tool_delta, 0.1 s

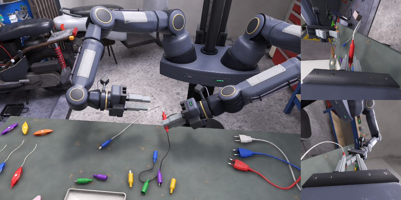R -16 470 554, 97 20 12, 22 -97 -14, 32. L 59 523 508, -88 47 -3, 46 87 18, 13. Camera 597, 0 63 77, 100 0 0

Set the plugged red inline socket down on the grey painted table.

R508510496500500500500 L495502498481497501487
